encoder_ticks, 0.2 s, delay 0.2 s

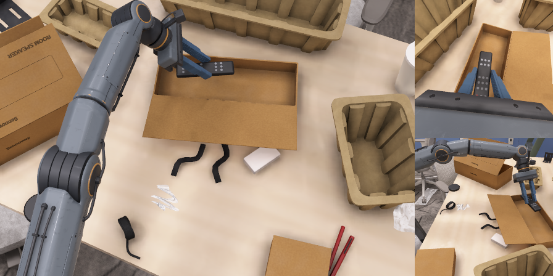R joints -12 65 35 141 -73 84, 972 16 100, 29 -55 -78, -89 -46 -1, 41. Torso joints 461. Camera 231 -352 1287, 41 20 -89, 41 -91 -2
1915,2785,2441,3656,1220,3001,41,461

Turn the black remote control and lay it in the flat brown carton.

1914,2794,2430,3655,1217,3001,32,461
